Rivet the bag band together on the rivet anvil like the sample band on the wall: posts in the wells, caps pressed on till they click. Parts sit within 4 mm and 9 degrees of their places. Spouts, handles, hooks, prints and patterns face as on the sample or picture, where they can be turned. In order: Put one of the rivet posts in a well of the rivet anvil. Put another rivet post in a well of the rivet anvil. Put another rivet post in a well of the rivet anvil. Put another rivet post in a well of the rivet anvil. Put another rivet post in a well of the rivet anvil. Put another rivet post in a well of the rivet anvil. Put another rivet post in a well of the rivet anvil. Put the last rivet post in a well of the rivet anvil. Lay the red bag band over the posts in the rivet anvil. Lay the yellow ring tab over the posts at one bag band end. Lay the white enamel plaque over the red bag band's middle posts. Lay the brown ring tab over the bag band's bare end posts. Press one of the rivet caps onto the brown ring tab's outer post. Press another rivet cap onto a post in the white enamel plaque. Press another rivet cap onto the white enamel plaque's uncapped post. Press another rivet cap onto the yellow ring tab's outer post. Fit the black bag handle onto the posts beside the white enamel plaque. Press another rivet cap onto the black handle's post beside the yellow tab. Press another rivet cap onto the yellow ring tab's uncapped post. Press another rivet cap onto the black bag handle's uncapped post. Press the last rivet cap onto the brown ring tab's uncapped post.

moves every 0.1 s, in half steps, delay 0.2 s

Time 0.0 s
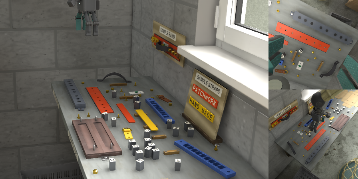C519 R456585672501600501458500591112e402458591

hold
R498500501
R494504502
R488508504500500503500e510504500
R481512504496500505500e520508498
R475518506496498508500e526510499
R465522510496498508500e530512498
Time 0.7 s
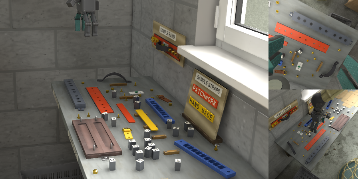C519 R454586673499600500458500591112e403459591

R456524511494498509500e535514498
R451526510494500512500e540518499
R445528509494500512500e547522497
R439528511494498512500e554526494
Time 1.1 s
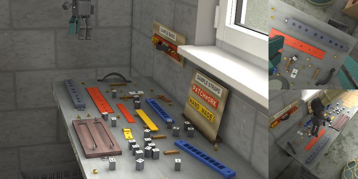C519 R446591675493600496457501590112e410462591

R434524510492496513500e560530495
R434520507492498513500e563534495
R431518506491498511500e566538493
R431516506492498510500e569544494
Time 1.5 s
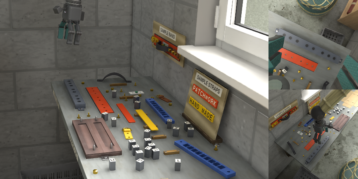C519 R435596677486599491456502590112e419466590

R435510504492498510500e570548492
R440504501491498509500e572552491
R446502499493496507500e574556490
R453500496493498505500e571560490
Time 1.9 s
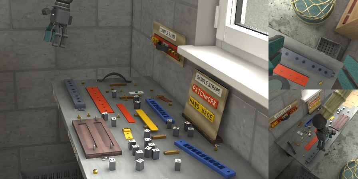C519 R419600678478596484454505589112e437478589

R462496495494498502500e570564488
R469494495496498501500e570568488
R479492495496500498500e567570487
R488492494497502495500e562572488
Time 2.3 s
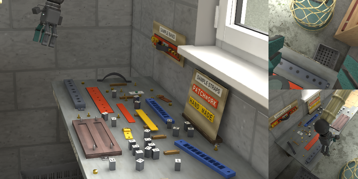C519 R410599678477595480453507588112e447487587

R497490495500504493500e560574485
R502488496501506492500e557576484
R509488496501506492500e550574484
R515488497503508491500e547576484
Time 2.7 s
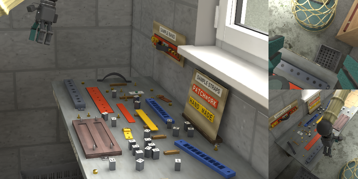C519 R408597676481596479455511589112e464507584

R519486499506512491500e543576482
R524486500508514490500e539572483
R529486499508514490500e535570483
R532488500508516490500e530568484
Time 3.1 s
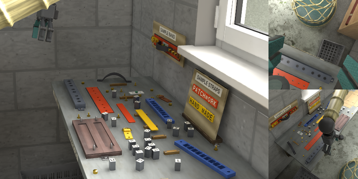C519 R411594676486598484463510592112e474523579

R530488498508516490500e526564484
R532488497506516491500e523560484
R534488496506518491500e520556483
R532492497507518493500e517552483
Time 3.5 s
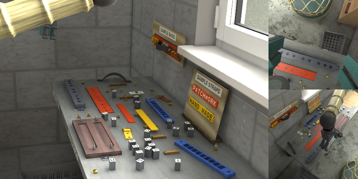C519 R417592676491599490474508596112e479533576

R529492497507516493500e514546485
R528492495505514494500e511540488
R525494497505514494500e509534489
R522496497504512495500e508530490
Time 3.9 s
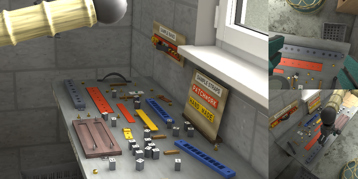C519 R425589675496600496487504599112e483545572

R519496496502510496500e506522491
R515496497502508496500e504516492
R509498499e504514495
R502500499502502499500
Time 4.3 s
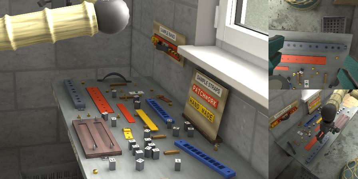C519 R430588674499600499496501600112e484551570

R500498500
hold
hold
hold
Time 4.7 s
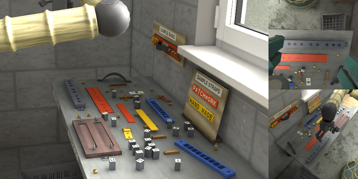C519 R431588673500600500499500600112e485553569

R508492504500500500460e497476495
R521488510500498500460e494454487
R546512517500490500460e498480490
R570546524500482500460e505526494
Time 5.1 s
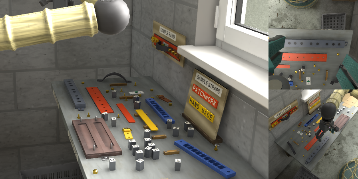C519 R433587674500600500498500600091e484548568

R584566529500478500460e509550496
R584568529500476500461e509552499
R579566530502476499500e507548500
R582568530502476499500e504540502
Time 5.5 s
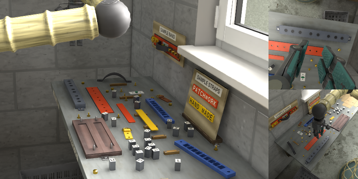C519 R447597679500600500485500599020e485553567

R584572529502476499500e503544505
R582570530502476499500e502540506
R582568530502476499500e500536514
R582568530502476499500e499540516
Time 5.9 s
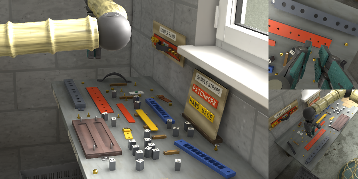C519 R465612685499600500467500595018e486563568

R583566532503476498500e499536520
R581570529502476499500e498538521
R579566530503476498500e496532525
R576568528502478499500e494538526
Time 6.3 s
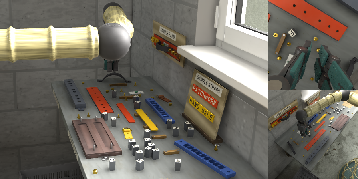C519 R486628692499600500449500586018e486573573

R560550524502484499500
R540536516502490499500
R517514507502494496500
R504504502
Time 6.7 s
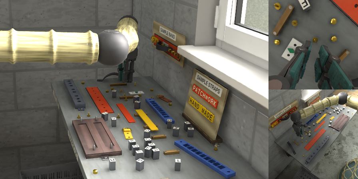C519 R498639697499600500439499579018e485578578

hold
hold
R494510499
R489520498499502498500
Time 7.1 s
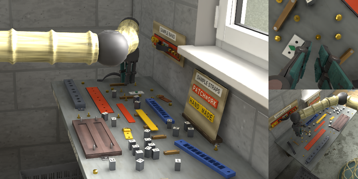C519 R500641697500600501438500578018e484579578

R489524498e500516503
R490524500
R494526499
R499526498
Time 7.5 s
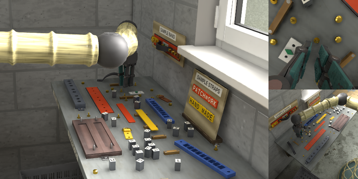C519 R498645697501600500438501579018e484581578

R500518500
R500510500
hold
hold
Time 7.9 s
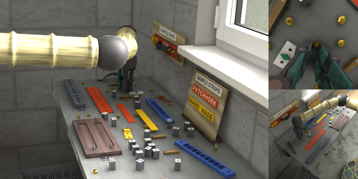C519 R497649697501600500438501579018e484583578

R500498500500500500482
hold
hold
hold
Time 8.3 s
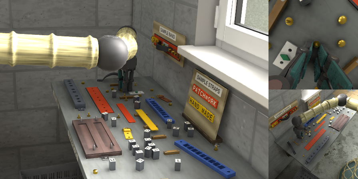C519 R497649697501600500438501579004e484583578

hold
hold
R498482501e500500500
R492464503
R467448508500508500500
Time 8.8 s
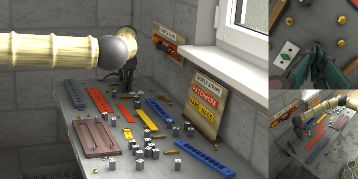C519 R497649696501600500438501579003e484583578

R438444516498516501500e498472511
R414462523498518501500e495486521
R402486527498518501500e493496529
R395500527498520501500e491502536
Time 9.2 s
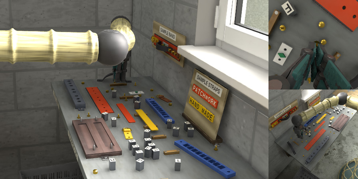C519 R488638699501600500445501583003e484578579

R393500528500520500500e489506537
R394496530500520500500e487500544
R393504528498520501500e484506547
R397504528498520501500e483504549
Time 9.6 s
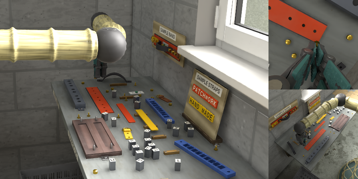C519 R465638705501600500458501591003e482578586

R402504527501518502500e483504546
R426508520500512500500e487506534
R454514510500508500500e490512524
R477508506
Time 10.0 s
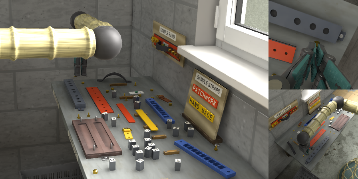C519 R444639712501600500471501596003e479579597

hold
hold
hold
R497504500501500502500
R492506499
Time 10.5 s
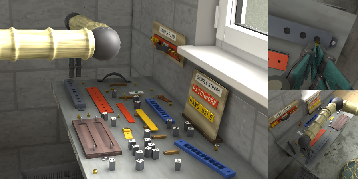C519 R440640713501600500473501596003e477580600

R492508499
R494510499
R497512500
R500512500
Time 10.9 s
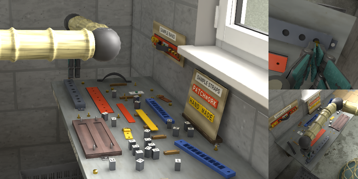C519 R438642712500600500473500596003e477581600

R500514500
R500514500e498514501
hold
hold
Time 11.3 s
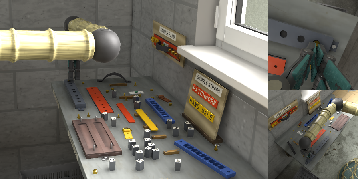C519 R438645712500600500473500596003e477583600

hold
hold
R498500501500500500510
R498500501500500500507
hold
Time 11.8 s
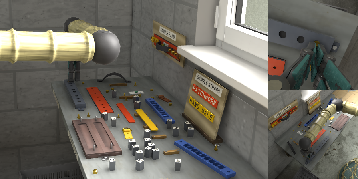C519 R438645712500600500473500596003e477583600

R500502500
R500492500
R500478500
R518466502500498500500
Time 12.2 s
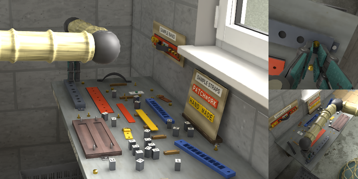C519 R438645712500600500473500596013e477583600

R547462504500492500500e504482492
R575470509500488500505e505490489
R590488513500486500500e505492489
R598498515502486499500e505496489
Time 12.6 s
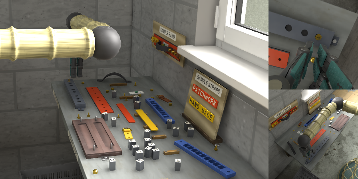C519 R443639713500600500470500595013e478579599

R600498513502486499500e503500493
R600498513500484500500e500496500
R600500513500484500500e498496501
R600502513502486499500e498500504
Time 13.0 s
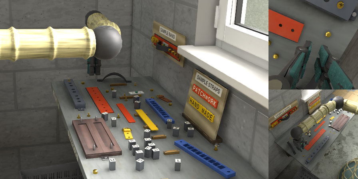C519 R466637716500600500459500591018e479578597

R601500515502486499500e495496513
R598502515502484499500e493500517
R601498515500484497500e489496527
R597502513500486497500e487500526
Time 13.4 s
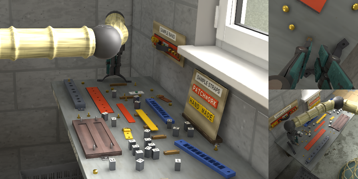C519 R485638718499600500450499587018e478578599

R595508514500486497500e483502539
R578514511502488499500e485504530
R552520508502492499500e488508521
R528516505500496497500e491508516
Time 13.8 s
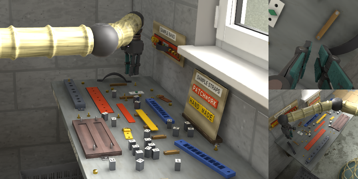C519 R509638721499600500440500580018e474578607

hold
R500502503
hold
hold
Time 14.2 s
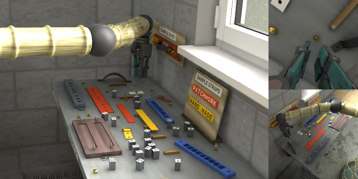C519 R514641722499600500438500578018e473579610

R496508498
R494516495
R493522493
R494522495
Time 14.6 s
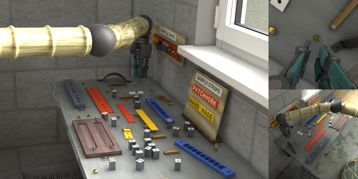C519 R514642722500600500438500578018e473580609

R496524498
R499524498
R500518500
R500508500
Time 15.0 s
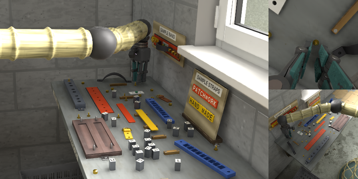C519 R513647720500600500438500578018e474582608

hold
R498500501499500498482
hold
hold
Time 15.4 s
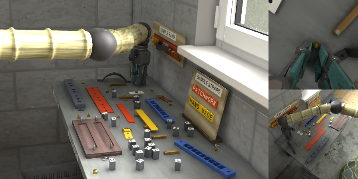C519 R513649720500600500438500578018e473583608

hold
hold
R500498500
hold
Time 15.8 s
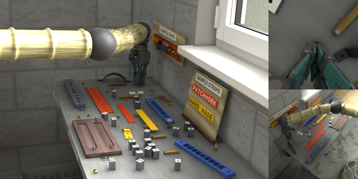C519 R513649721501600500438501578003e473583608

hold
hold
R497482500e502500496
R492462499500502500500
R467446491500508500500
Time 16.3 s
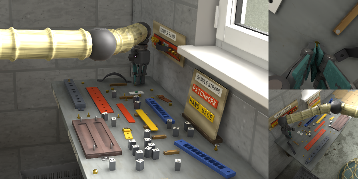C519 R513649720501600500438501578003e473583608

R438442485500512500500e520470462
R414462477498514501500e520488455
R398486476500516503500e518500456
R390502475500518503500e516502460
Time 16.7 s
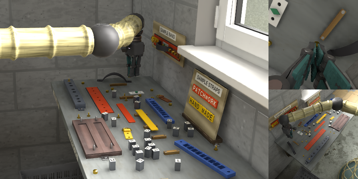C519 R504638718502600500443501582003e476578603

R390502472498518501500e512504472
R391500473498516501500e509504474
R390502475498516504500e506506481
R390502475498518504500e504506488
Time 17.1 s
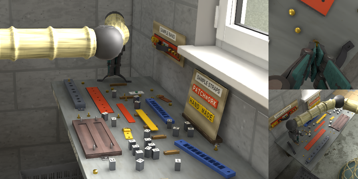C519 R478637712502600500455500589003e480578593

R388502473498518501500e503504491
R392502475498516501500e500502500
R398506476498516501500e500508500
R424512482498512501500e497510507
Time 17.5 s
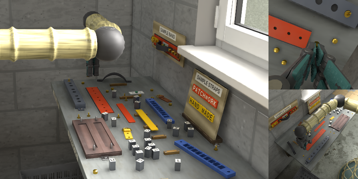C519 R454638707501600500466500594003e481578591

R450518488498506501500e498514504
R475512496500504503500
R492506499
hold
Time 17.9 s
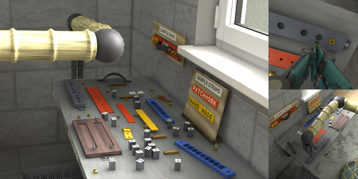C519 R442640705501600500472500596003e481580592

hold
R496502501
R491506501502500499500
R490510500
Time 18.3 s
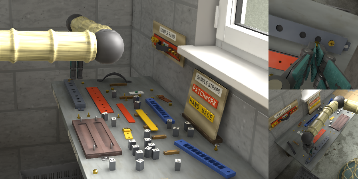C519 R442640704500600500473500596003e481581592

R493510500
R496510501
R498512501
R498514501
